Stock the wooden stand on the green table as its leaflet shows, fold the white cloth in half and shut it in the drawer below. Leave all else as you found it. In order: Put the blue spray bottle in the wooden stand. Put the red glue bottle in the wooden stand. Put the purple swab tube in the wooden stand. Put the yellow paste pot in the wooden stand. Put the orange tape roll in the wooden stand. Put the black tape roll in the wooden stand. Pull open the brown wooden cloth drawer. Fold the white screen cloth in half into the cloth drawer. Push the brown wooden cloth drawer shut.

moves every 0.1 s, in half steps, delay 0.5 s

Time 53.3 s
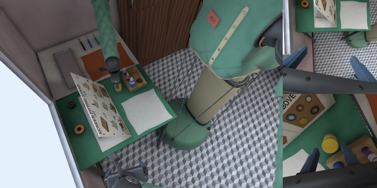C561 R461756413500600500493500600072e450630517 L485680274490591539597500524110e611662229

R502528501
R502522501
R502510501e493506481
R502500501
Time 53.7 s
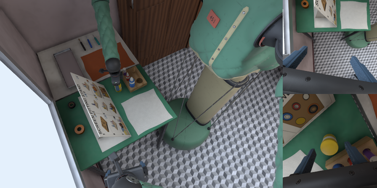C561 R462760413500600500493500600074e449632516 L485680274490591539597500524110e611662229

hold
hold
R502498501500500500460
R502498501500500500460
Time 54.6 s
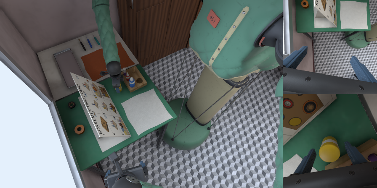C561 R462765413500600500493500600061e449635514 L485680274490591539597500524110e611662229

R502470501
R501444502
R501418502e499460516
R506402502e501454519
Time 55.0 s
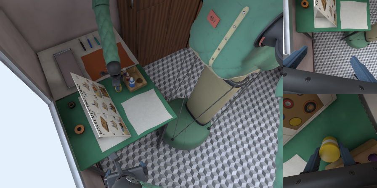C561 R462765413500600500493500600045e449635514 L485680274490591539597500524110e611662229

R510394503e504454522
R524402509e508460528
R547412516e512466531
R570430525e515478527
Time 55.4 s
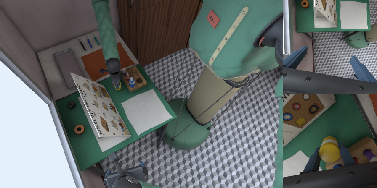C561 R462756413500600500493500600045e450632517 L485680274490591539597500524110e611662229

R587458530
R596482535
R602498537
R592522534e506526502
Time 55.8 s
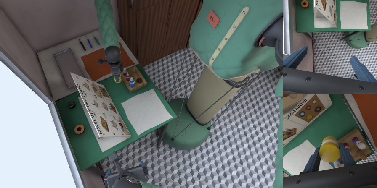C561 R467732415500600500493500600045e453620527 L485680274490591539597500524110e611662229

R574552524e494534484
R550574515e490544476
R523588507e488546469
R508580502e488540469
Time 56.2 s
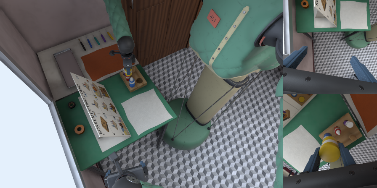C561 R487727422500600500493500600045e458621534 L485680274490591539597500524110e611662229

R504560501e491530474
R504534501e493518481
R501508502
hold
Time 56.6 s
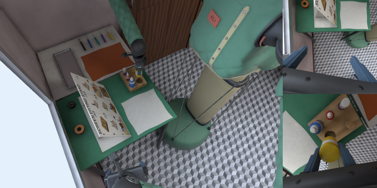C561 R498743426500600500493500600045e457630530 L485680274490591539597500524110e611662229

R502498501
hold
hold
R502506501
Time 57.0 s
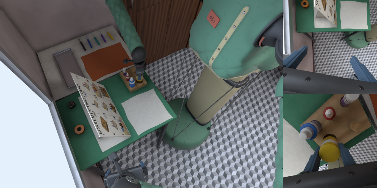C561 R498752426500600500493500600045e456635527 L485680274490591539597500524110e611662229

R504516501
R504522501
R502524499
R502524499
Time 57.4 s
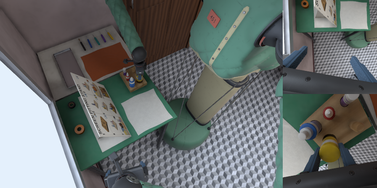C561 R498752426500600500493500600045e456635527 L485680274490591539597500524110e611662229

R502524501
R502522501
R502516501e493506488
Re493500488
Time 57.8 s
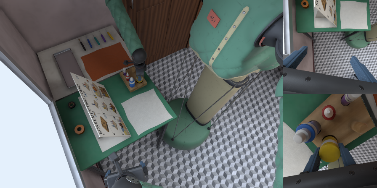C561 R498757426500600500493500600045e456638525 L485680274490591539597500524110e611662229

R502500501
hold
hold
R502498501500500500538
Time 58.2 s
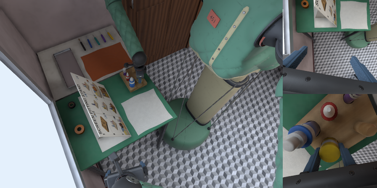C561 R498762426500600500493500600045e456640524 L485680274490591539597500524110e611662229

hold
hold
hold
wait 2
R504494501
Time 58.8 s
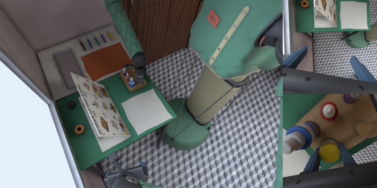C561 R498762426500600500493500600045e456640523 L485680274490591539597500524110e611662229

R504478501
R500460500
R488436490e493466504
R475418478e487456500
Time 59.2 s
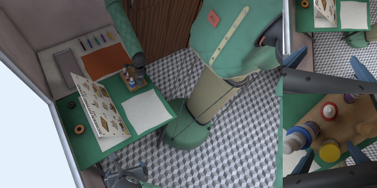C561 R498762426500600500493500600083e456640523 L485680274490591539597500524110e611662229

R458424460e479458485
R441434445e472464467
R435440437e469468457
R435442437e470468455
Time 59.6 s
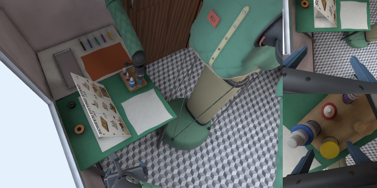C561 R498756426500600500493500600083e456636526 L485680274490591539597500524110e611662229

R435440437e470466455
R437440439e471466456
R435440439e473468452
R433440438e474470448
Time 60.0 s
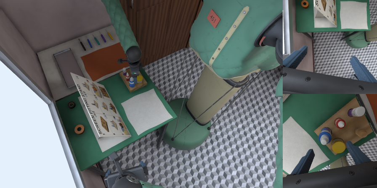C561 R487740416500600500493500600083e451628521 L485680274490591539597500524110e611662229

R435440439e476472449
R435440439e476470447
R435442439
R432442436
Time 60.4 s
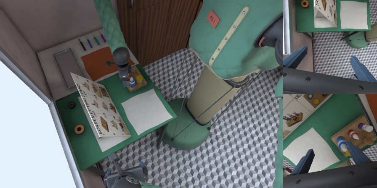C561 R472728402500600500493500600083e446620513 L485680274490591539597500524110e611662229

R431446438
R433452438e480480435
R428458433e479480431
R425464430e481492425
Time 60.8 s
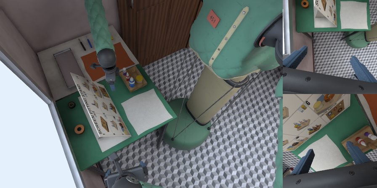C561 R458715388500600500493500600083e441613503 L485680274490591539597500524110e611662229

R425474430e483498426
R426482432e484504420
R421490428e485510410
R423504429e488512409
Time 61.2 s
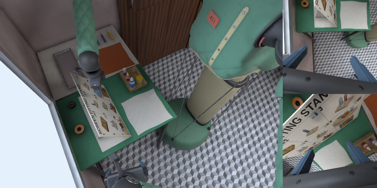C561 R442704373500600500493500600083e437608492 L485680274490591539597500524110e611662229

R428524435
R434546441
R451572456
R469592472e504558432
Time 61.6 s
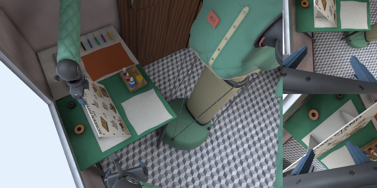C561 R427700359501600500493500600083e435607481 L485681274490591539597500524110e611662229

R483604489e506562443
R494604500e509564457
R503606505e511570462
R503596505e513566464
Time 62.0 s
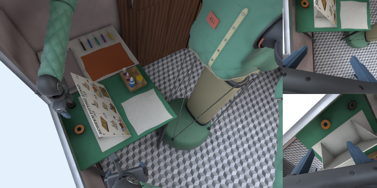C561 R411705344501600500493500600083e433611464 L485680273490591539597500524110e611662228

R503578505e512556466
R503554505e511544472
R501524502e508526479
R501506502
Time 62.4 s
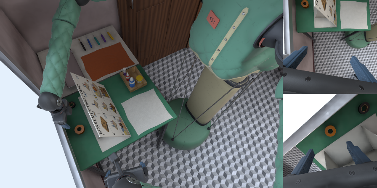C561 R406730339501600500493500600083e434625453 L485681274490591539597500524110e611662229

hold
hold
hold
hold
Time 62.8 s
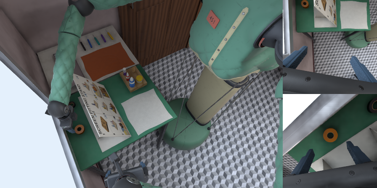C561 R406745340500600500493500600083e436633450 L485681273490591539597500524110e611662229

R501498504
hold
R501496504
hold
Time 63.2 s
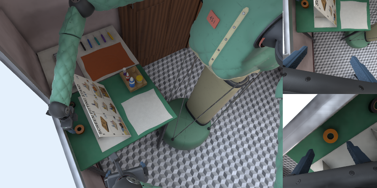C561 R406745340500600500493500600083e436633450 L485680274490591539597500524110e611662229

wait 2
Re499486468
Re495458455
R502494501e495448446
Re498456449
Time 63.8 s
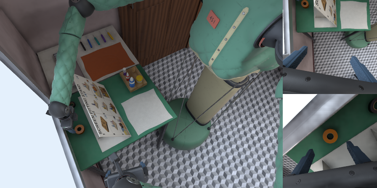C561 R406745340500600500493500600083e436633450 L485680274490591539597500524110e611662229

Re501456448
Re503458440
Re506460439
Re508468440
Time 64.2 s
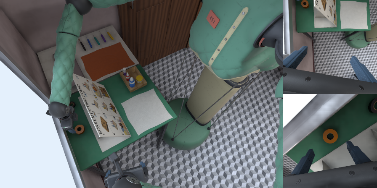C561 R406746340500600500493500600083e434623445 L485681273490591539597500524110e611662229

Re510470440 Le484506506
Re509484448
hold
hold
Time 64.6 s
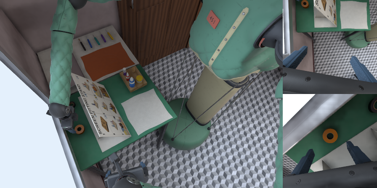C561 R406745340500600500493500600083e434613439 L485680273490591539597500524110e611662229

hold
hold
hold
R501516502500500500503e502548494
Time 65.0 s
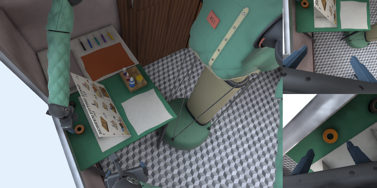C561 R406745340500600500493500600083e435602429 L485681273490591540597500524110e611662229

R499538502e501580502
R499568504e504618514
R496584505e511636514
R498584508e517634513
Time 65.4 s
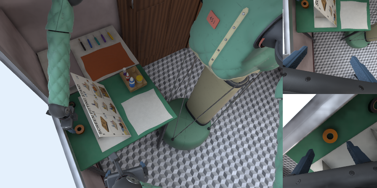C561 R406745340500600500493500600083e435602429 L485680274490591539597500524110e611662229

R498566506e519604499
R503550505
R504530501
R502512501
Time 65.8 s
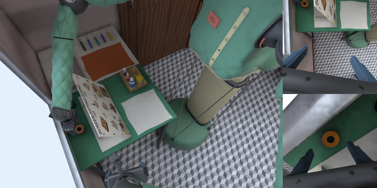C561 R405759340501600501493500600086e436621433 L485681273490591539597500524110e611662229

hold
hold
hold
R501498504500500500460
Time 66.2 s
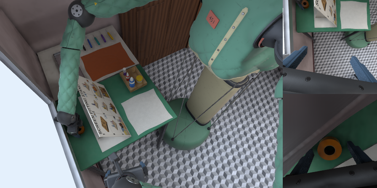C561 R405771340501600500493500600086e438635434 L485680274490591539597500524110e611662229

R501496502500500500460
R501496502499500502460
R501496502499500502460
R501496502500500500490
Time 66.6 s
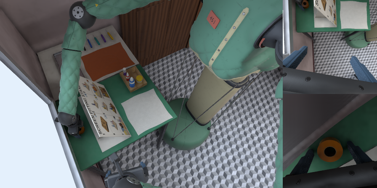C561 R405772340500600500493500600086e438635434 L485680273490591539597500524110e611662229

R501498502500500500490
R501494502500500500490
R501476502
R501452502
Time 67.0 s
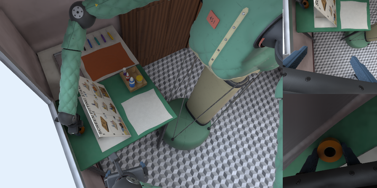C561 R405772340500600500493500600055e438635434 L485680273490591539597500524110e611662229

R501426502e493464504
R503406505e489450507
R501392502e490444512
R501392502e492450512
R499390502e494450513
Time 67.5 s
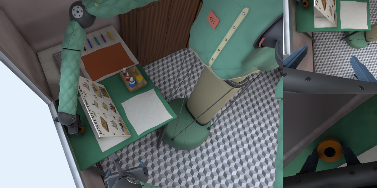C561 R405769340500600500493500600055e437632436 L485681273490591539597500524110e611662229

R501390502e496450513
R501388502e497450511 Le484504504
R501388502e498452512 Le484504504
R503390505e500452513
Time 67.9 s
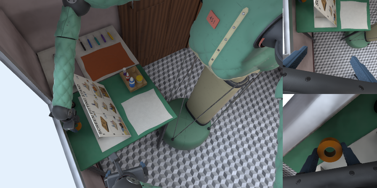C561 R405748340499600500493500600055e434616442 L485680274490591539597500524110e611662229

R505390512e501452517
R522402530e502458530
R539422551e503462547
R554448570e504470562
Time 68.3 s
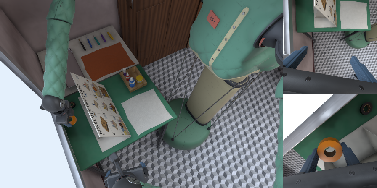C561 R405725340500600500493500600055e433602448 L485681274490591539597500524110e611662229

R565478582e505484566
R569496590e506496564
R566500587501502498500e508496565
R568510585e507526573
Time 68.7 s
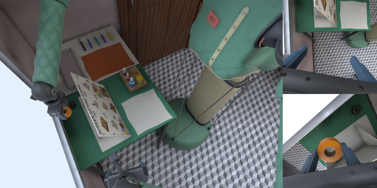C561 R409703345499600500493500600055e433588459 L485681273490591540597500524110e611662229

R568514585e509542580
R565522584
R566528585
R566534580e515544563
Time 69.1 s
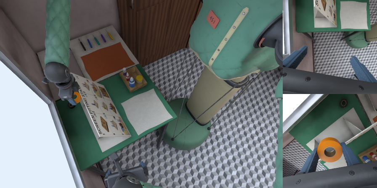C561 R422698362499600500493500600055e435584477 L485680274490591539597500524110e611662229

R564540580e518560566
R563546577e518550558
R559548574e519540549
R561550575e525558562 Le484506506
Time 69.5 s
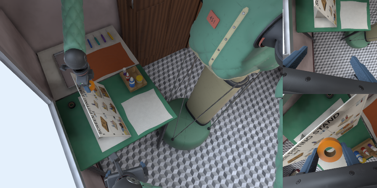C561 R437702380500600500493500600055e439590496 L485680274490591539597500524110e611662229

R563550575e531560564 Le486506506
R561548575e528538554
R561550575e526528545
R561550575e529530544
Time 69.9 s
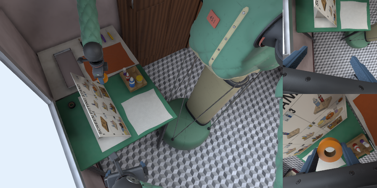C561 R450712397500600500493500600055e444600511 L485680274490591539597500524110e611662229

R563550575e530528545
R560548572e530524540
R560550572e530524538
R560548570e532522541
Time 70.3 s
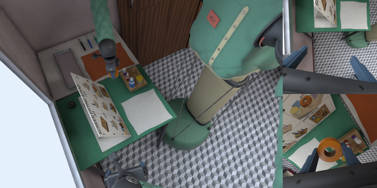C561 R463723413500600500493500600055e452610526 L485680274490591539597500524110e611662229

R557544569e534522539
R545534553e528520531
R535524538e525522526
R518512518
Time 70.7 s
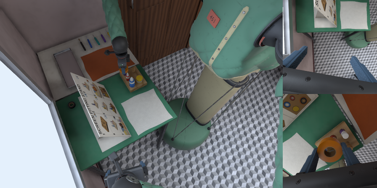C561 R477735430500600500494500600055e460615538 L485680274490591539597500524110e611662229

R507502506
hold
hold
hold
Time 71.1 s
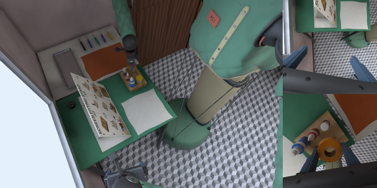C561 R487744443500600500493500600055e468620547 L485680274490591539597500524110e611662229

hold
R504498499
R505498497
hold
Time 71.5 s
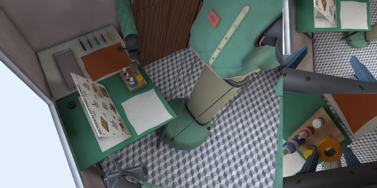C561 R488746445500600500494500600055e469621548 L485680274490591539597500524110e610663229

hold
hold
R500508500
R498520501e495518490
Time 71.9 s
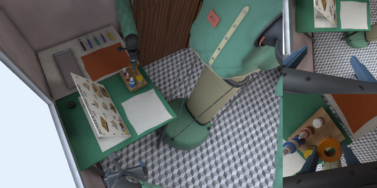C561 R489746445500600500494500600055e469621547 L485680274490591539597500524110e611663229

R499526502e500528494
R502528501e502532494
R502532499e500532494
R502536501
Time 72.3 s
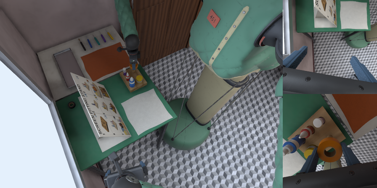C561 R489747444500600500494500600055e468621547 L485680274490591539597500524110e611663229

R502540501
R502538499
R502530499
R502520499
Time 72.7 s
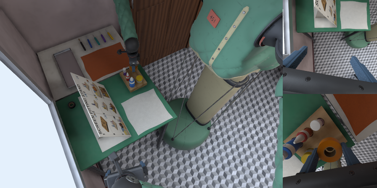C561 R488754444500600500494500600055e469628547 L485680274490591539597500524110e611662229

R502510501
hold
hold
hold
